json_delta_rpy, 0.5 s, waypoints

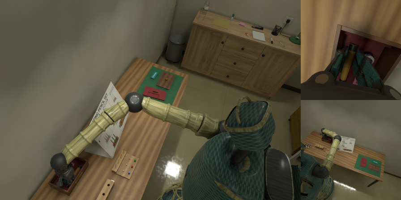R 799 214 33, -6 0 -100, 100 -3 -6, 26. Base. Camera 351 550 1315, 14 -65 -74, -93 -34 13

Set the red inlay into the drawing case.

{"arm": {"position": {"x": -11.5, "y": -9.1, "z": 64.0}, "rotation": {"roll": -0.3, "pitch": -0.4, "yaw": -0.5}}}
